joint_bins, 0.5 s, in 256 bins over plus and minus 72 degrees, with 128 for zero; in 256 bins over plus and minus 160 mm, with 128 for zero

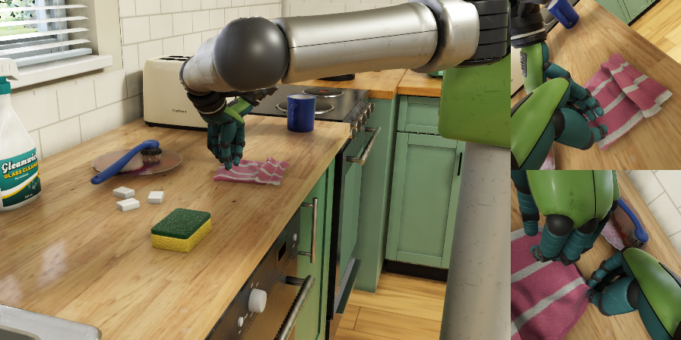R joints 78 8 -93 79 61 -55 35, 565 127 14, -5 -4 -100, 72 69 -6, 0, tips 15 42 123, 21 56 125, 4 55 124, -12 54 122, -28 56 109. L joints 84 60 -98 102 111 -49 -48, 496 211 38, -1 0 -100, -22 98 0, 13, tips 15 -33 124, 21 -60 125, 4 -61 125, -13 -61 122, -27 -63 110. Camera -150 1097 391, 52 -79 -32, -83 -55 1

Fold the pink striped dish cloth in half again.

128 128 128 128 128 128 128 0 128 128 128 128 128 128 128 127 128 128 128 128 128 128 128 126 127 128 127 127 130 127 34 128 128 128 128 128 128 128 128 128 128 128 128 128 128 128
